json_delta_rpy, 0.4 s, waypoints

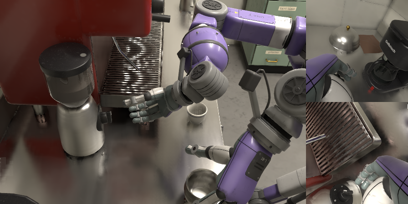R 587 -3 153, 96 17 -22, -10 -53 -84, 70, tips 15 4 125, 21 90 125, 4 90 126, -12 90 122. L 459 291 268, 68 -26 -68, -10 -96 27, 96, tips 15 12 123, 21 -106 124, 4 -106 125, -13 -107 122. Camera 506 584 719, 3 -73 -68, -100 -5 1

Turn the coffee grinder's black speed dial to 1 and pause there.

{"right": {"position": {"x": 1.8, "y": -1.3, "z": -2.2}, "rotation": {"roll": 0.7, "pitch": -0.8, "yaw": -1.8}, "thumb": {"thumb_x": 0.0, "thumb_y": -0.2, "thumb_z": 0.0}, "index": {"index_x": -0.1, "index_y": -0.8, "index_z": -0.3}, "middle": {"middle_x": 0.0, "middle_y": -0.1, "middle_z": 0.2}, "ring": {"ring_x": 0.0, "ring_y": 0.2, "ring_z": 0.0}}, "left": {"position": {"x": -0.2, "y": -0.2, "z": 0.2}}}
